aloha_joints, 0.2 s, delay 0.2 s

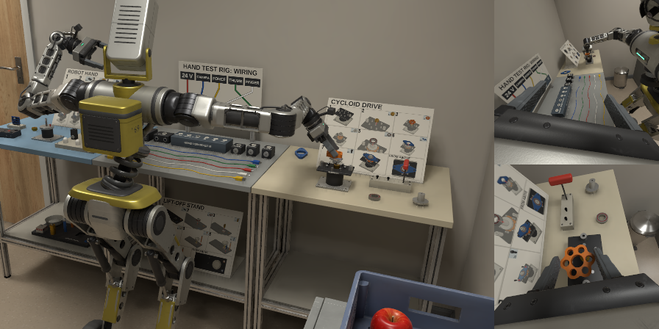R joints 49 86 -52 93 -134 87 90, 395 -643 133, 10 -65 -75, -99 -15 -1, 63. L joints 33 67 18 104 -41 91 -59, 340 291 404, 19 -94 -28, -90 -6 -43, 110. Torso joints 362. Base. Camera -1338 -905 704, 89 31 -35, 34 -94 3
[0.570, 1.165, 0.315, 1.815, -0.711, 1.586, -1.037, 1.00, 0.863, 1.500, -0.900, 1.618, -2.334, 1.512, 1.566, 0.57, 0.362, 0.000, 0.000, 0.000]

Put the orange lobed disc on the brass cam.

[0.569, 1.164, 0.316, 1.816, -0.711, 1.586, -1.037, 1.00, 0.836, 1.456, -0.913, 1.534, -2.362, 1.539, 1.662, 0.48, 0.362, 0.000, 0.000, 0.000]
